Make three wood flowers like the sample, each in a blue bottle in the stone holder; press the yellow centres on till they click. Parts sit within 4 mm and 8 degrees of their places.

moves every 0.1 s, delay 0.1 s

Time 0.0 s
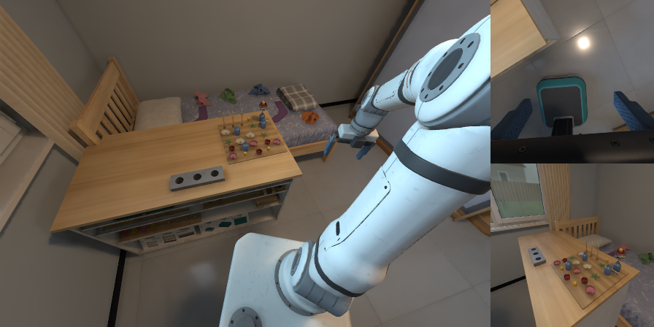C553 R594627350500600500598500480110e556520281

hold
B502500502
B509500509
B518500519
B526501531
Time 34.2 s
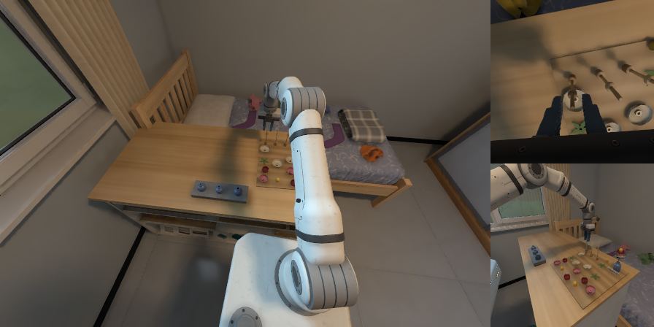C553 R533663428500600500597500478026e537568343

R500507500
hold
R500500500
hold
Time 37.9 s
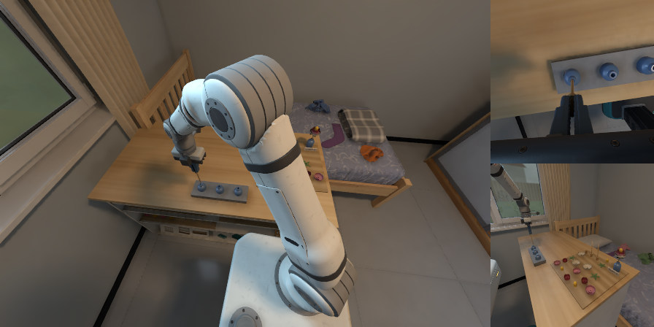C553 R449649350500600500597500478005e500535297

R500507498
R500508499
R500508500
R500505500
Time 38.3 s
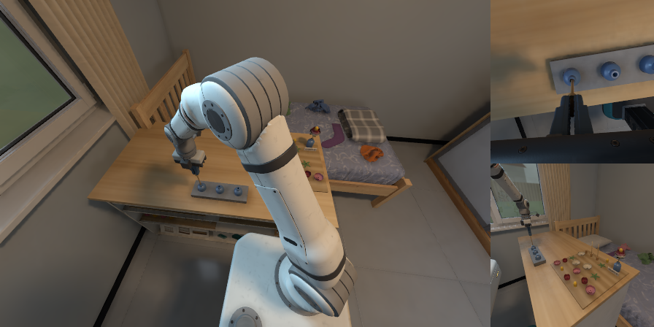C553 R449653350500600500597500478005e499536298

hold
hold
R500510500
R500521500
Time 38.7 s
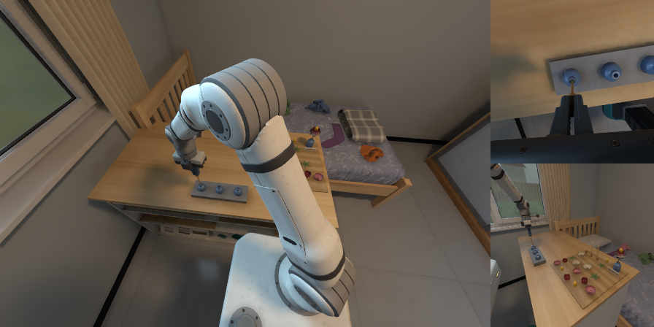C553 R449655350500600500597500478005e498537299

R500527500
R500525500501500500513
R500516499
R500506499
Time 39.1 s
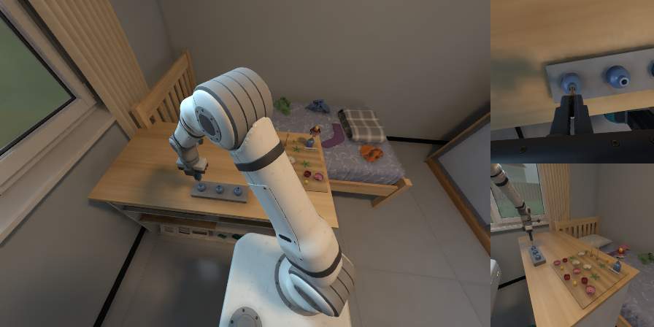C553 R449664350500600500597500477009e495541302

hold
hold
hold
hold
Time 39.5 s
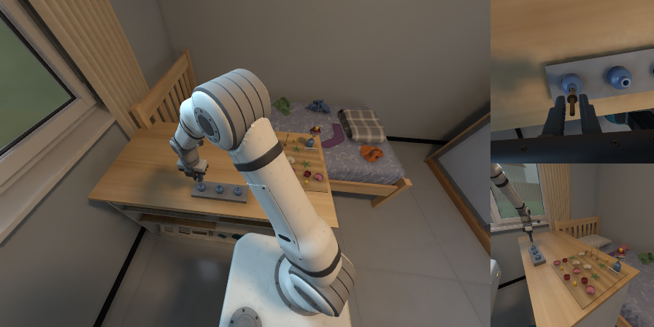C553 R449665350500600500597500477018e495541302

hold
R500487500
R502474502500500500508
R510464508
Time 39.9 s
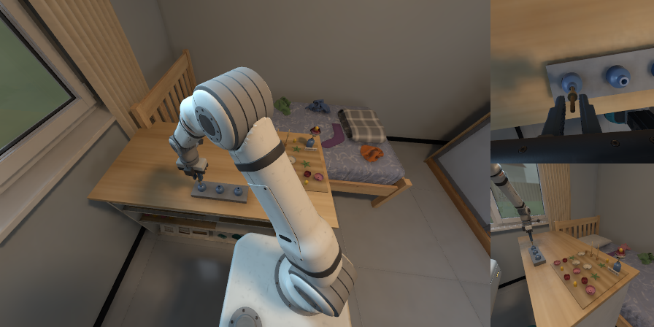C553 R449659350500600500597500478018e497539300

R520464515
R530472524
R537482530
R541489533
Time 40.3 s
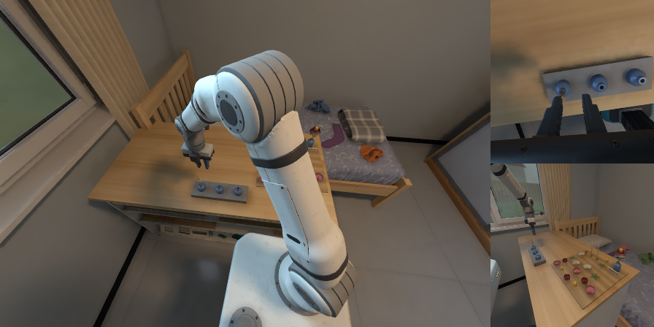C553 R461647359500600500597500478026e506534300

R542493533
R542495533
R542497533
R542499533
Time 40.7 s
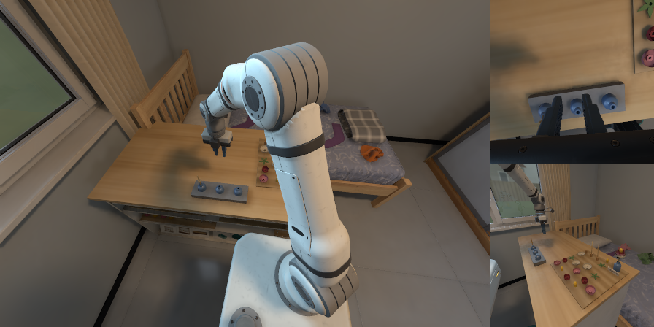C553 R479645373500600500597500478026e515534305

R542500533
R542500534
R542501534
R542502533
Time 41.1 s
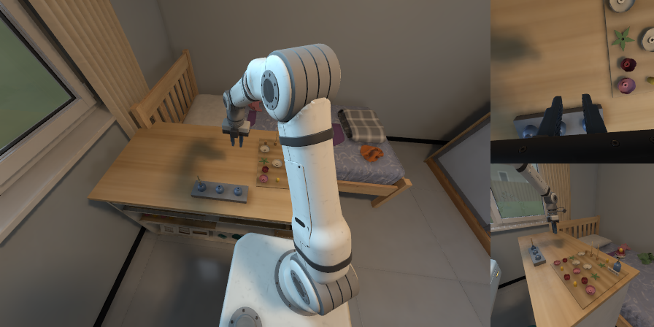C553 R497645387500600500597500478026e522536313

R542502533
R542503533
R542503533500500500500
R542504532
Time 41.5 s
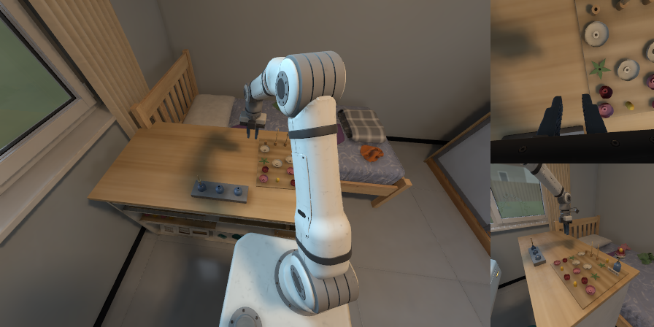C553 R515646401499600500597500478026e530542321

R542505533
R541506533
R541507533
R541508532
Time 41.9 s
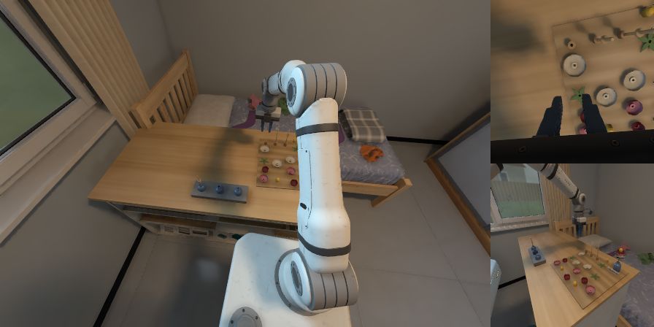C553 R533649414499600500597501478026e538551331

R540510531
R533511526
R524511519
R512506509
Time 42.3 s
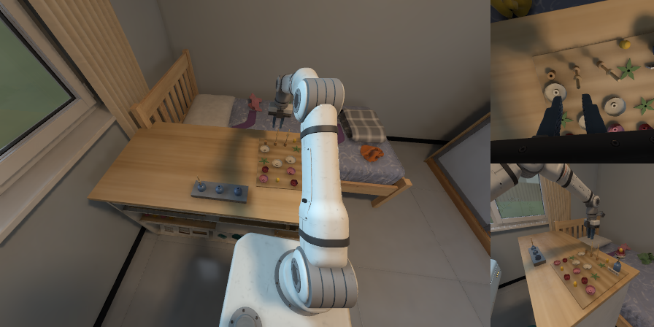C553 R547653425499600500597501478026e545561339

R504502503
hold
hold
R500510499
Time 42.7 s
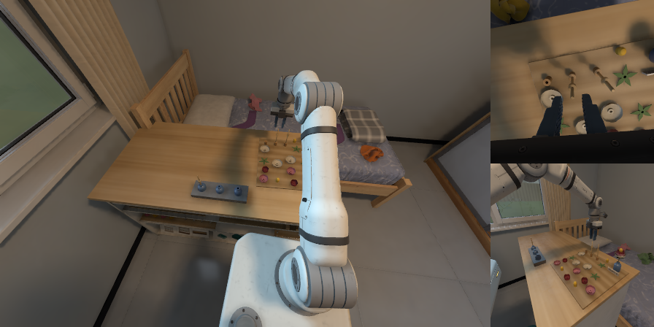C553 R548654426500600500597500478026e545562339

R500521499
R500526499
R499524500500500500474
R499515499
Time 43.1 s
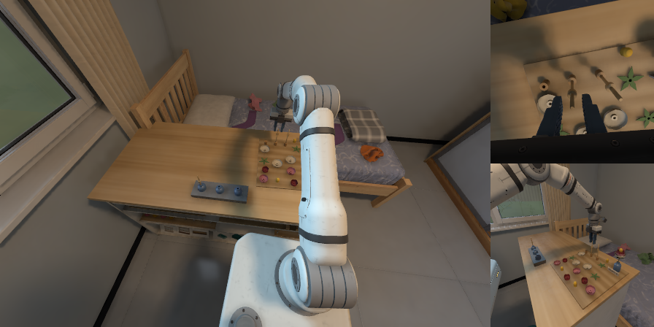C553 R548662426500600500597500478026e545565341

R500507500
R500501500
hold
hold
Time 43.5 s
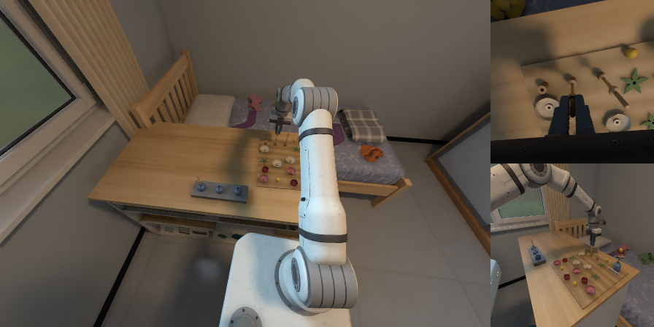C553 R548665426500600500597500478005e545567342

hold
hold
R500480500
R498461497
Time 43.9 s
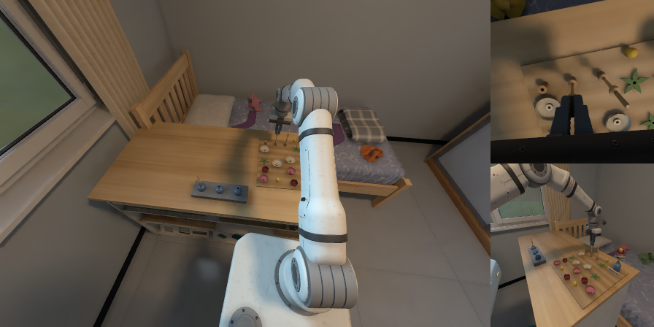C553 R548663426500600500597500478005e545566341

R487459485
R474471472
R466481465
R463487462
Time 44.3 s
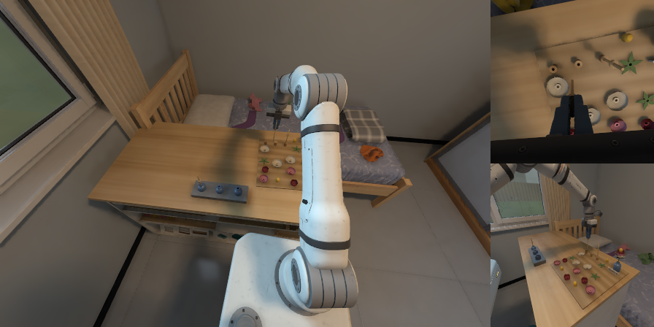C553 R539649416500600501597500478005e540552332

R463491461
R462493461
R462494461
R462494461
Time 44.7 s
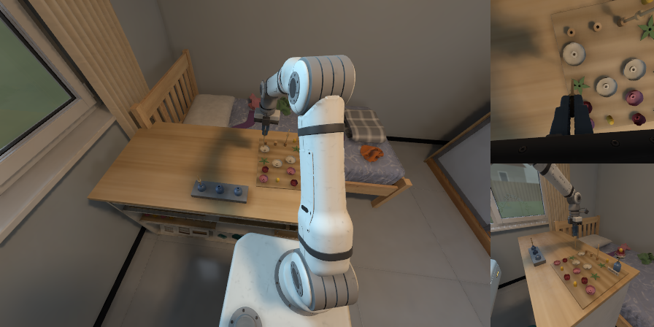C553 R522646400500600501597500478005e533541321

R462495461
R462496461
R462497461
R463497461
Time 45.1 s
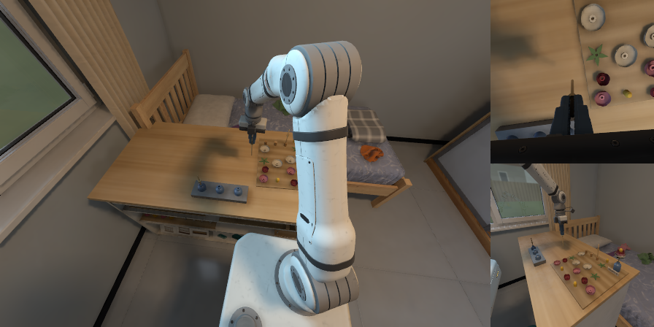C553 R506645384500600500597500478005e526533310

R463498461
R462498461
R461499460
R462500460
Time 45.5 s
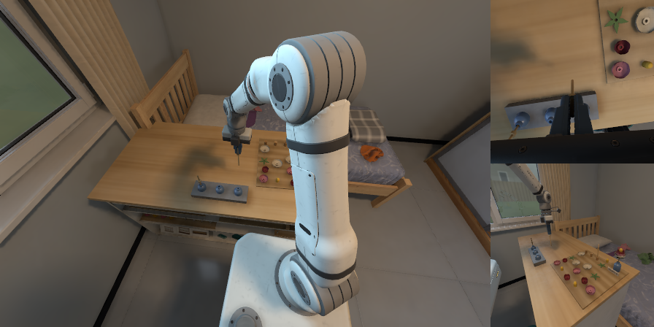C553 R489644367500600500597500478005e520529300

R462501461
R464503462
R469506468
R477507477
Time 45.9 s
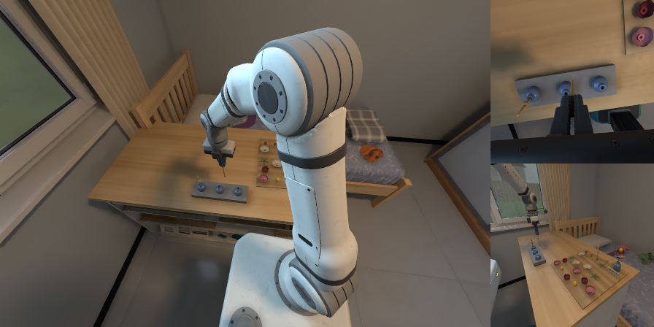C553 R474645352500600500597500478005e515527293

R488505488
hold
hold
hold
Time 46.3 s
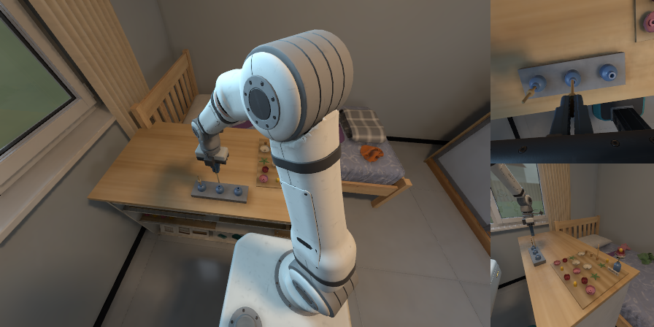C553 R471647349500600500597500478005e513527293

R499503498
R499506496
R499507494
R499508494
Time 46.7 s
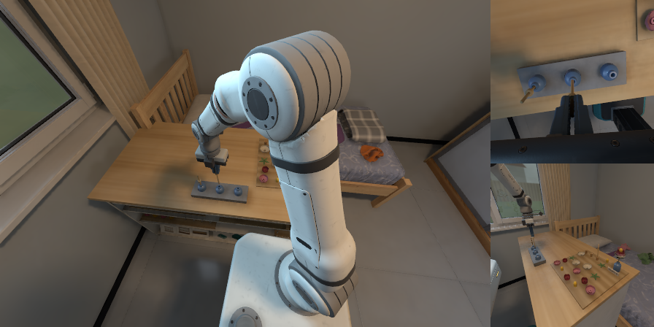C553 R471649347500600500597500478005e512528293

R499507496
R500507498
R501507500
R500508500
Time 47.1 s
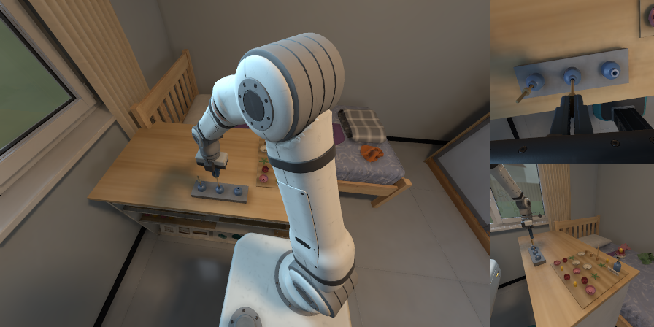C553 R471652346500600500597500478005e511528294

R500506500
hold
hold
hold
R500510500
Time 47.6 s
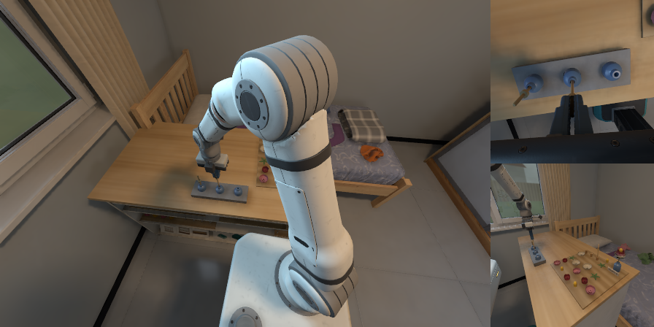C553 R471653346500600500597500478005e511529295

R500521500
R500527500
R500525500500500500513
R500515500
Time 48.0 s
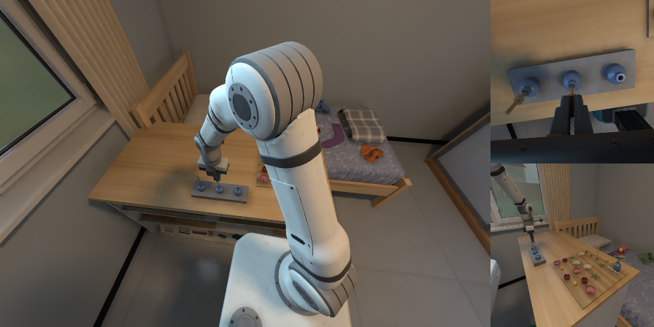C553 R471662346500600500597500478005e507533300

R500506500
hold
hold
hold
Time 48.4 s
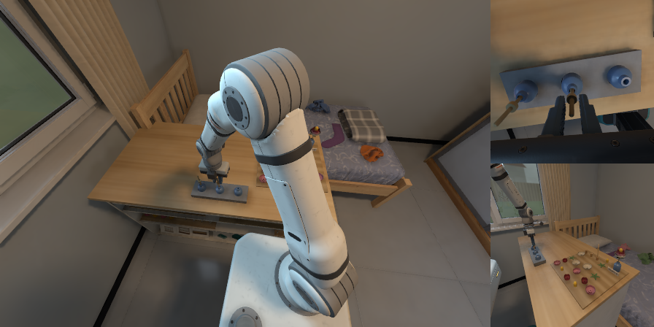C553 R471665346500600500597500478018e506534301

hold
hold
hold
R500486500
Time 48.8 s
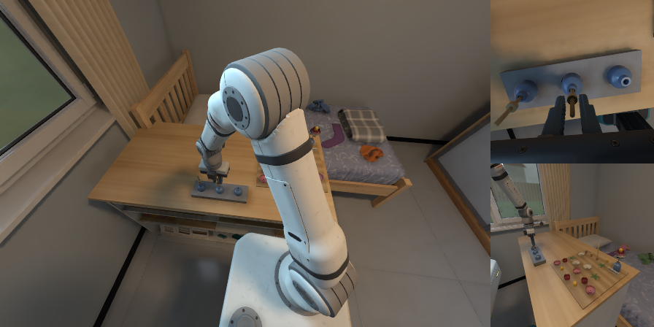C553 R471665346500600500597500478018e506534300

R501471502500500500508
R511463509
R522464518
R532472528
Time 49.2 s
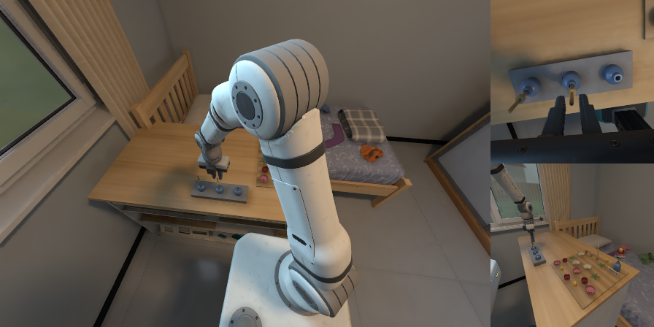C553 R474653349500600500597500478025e514528295

R538482534
R541490537
R543494537
R543496537
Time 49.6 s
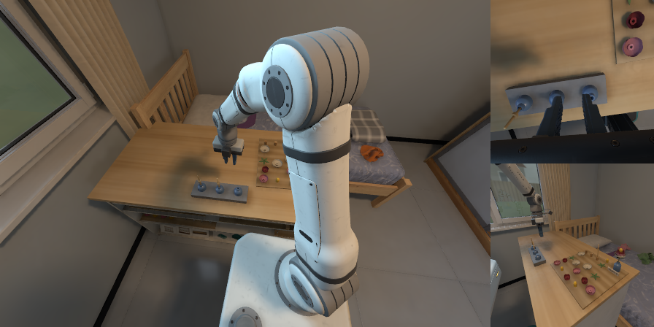C553 R490646363499600500597500478026e522528299

R543498537
R543500537
R543500537
R542501537
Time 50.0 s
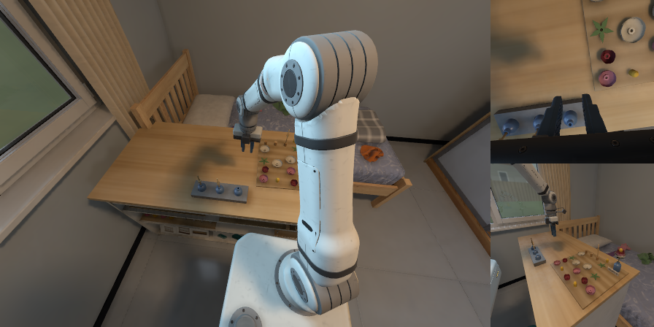C553 R509645378499600499597500478026e529532308

R542502537
R542503537
R543504536
R543505536
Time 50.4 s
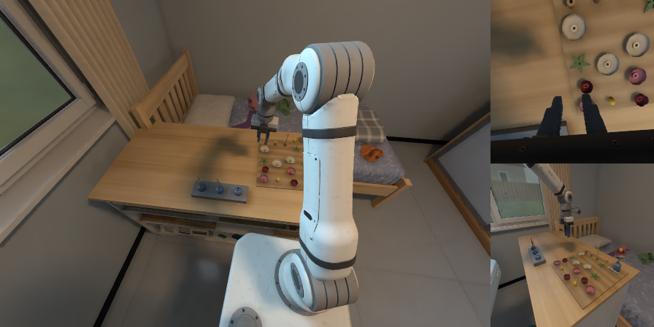C553 R527646394499600499597500478026e536538318

R542505537
R542506537
R542507536
R542508536
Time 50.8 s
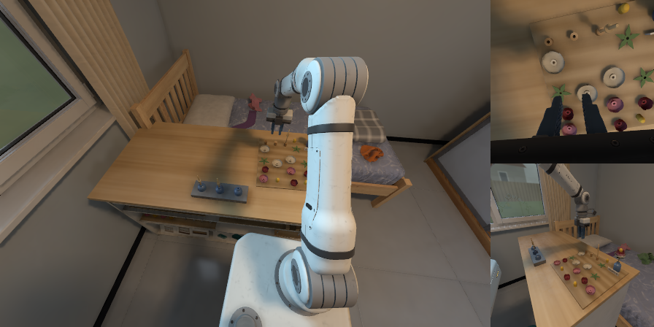C553 R545648409499600499597500478026e545548329

R540510535
R534512529
R525512521
R513507511
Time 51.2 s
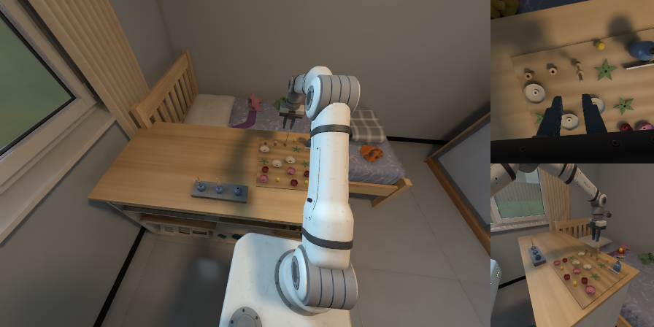C553 R561653422499600499597501478026e552561338

hold
hold
hold
hold
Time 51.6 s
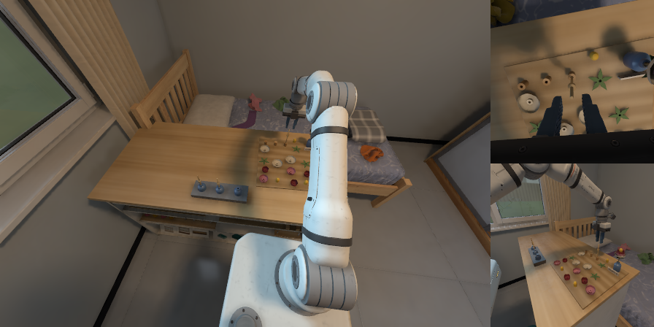C553 R563654424500600500597500478026e552562339

hold
R500510500
R499520500
R499526500
R500524500500500500474
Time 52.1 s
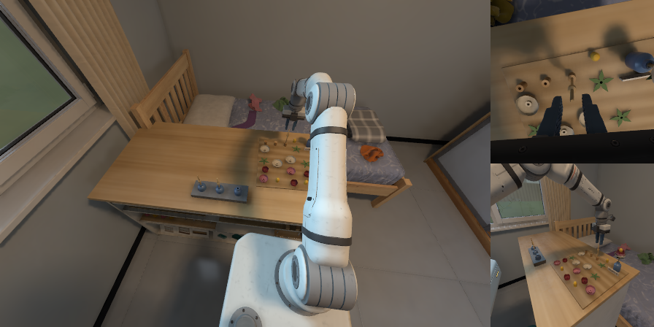C553 R563660424500600500597500478026e552565340

R500515500
R500507500
hold
hold
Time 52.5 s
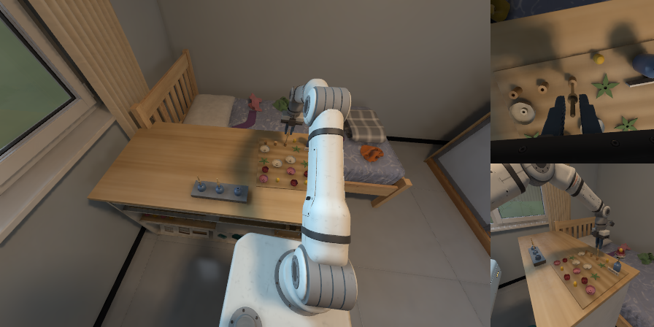C553 R563665424500600500597500478009e553567341

hold
R500479500
R498461497
R488459485
